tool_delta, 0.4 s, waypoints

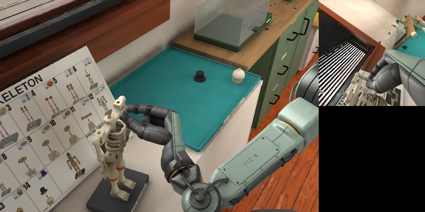R -68 473 558, -89 -10 44, 45 -5 89, 0, tips 20 44 149, 22 68 150, 8 53 80, -13 50 70. Camera 694, 0 63 78, 100 0 0

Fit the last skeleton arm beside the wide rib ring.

R497500499t501506498i501494499m500500500r500500501
